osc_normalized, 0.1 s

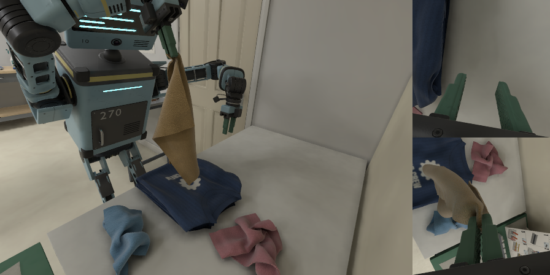R 522 -37 1332, 42 2 -91, 91 0 42, 5. L 494 309 997, 0 -13 -99, 0 99 -13, 39. Base. Camera 959 -394 1353, -58 69 -43, 75 66 4

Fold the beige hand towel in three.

[0.000, 0.000, 0.000, 0.000, 0.000, 0.000, 1.00, 0.000, 0.000, 0.000, 0.000, 0.000, 0.000, 0.28, 0.000, 0.000, 0.000]
